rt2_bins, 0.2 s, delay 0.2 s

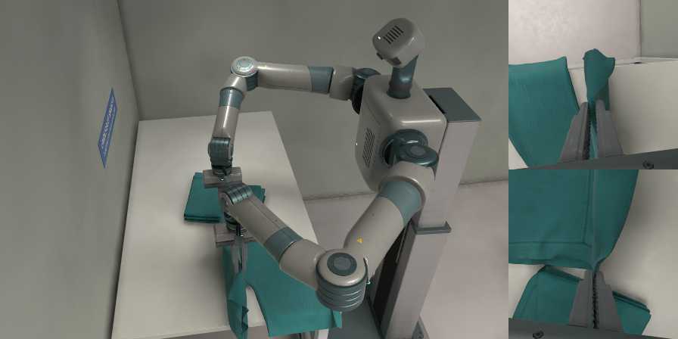R 591 -42 942, 0 0 -100, 100 8 0, 3. L 550 297 1019, 0 -1 -100, 99 12 0, 10. Base. Camera 564 1141 2007, -5 -80 -60, -100 7 -1

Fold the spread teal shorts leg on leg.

0 127 128 134 128 128 128 251 126 128 139 128 128 128 244 128 128 128
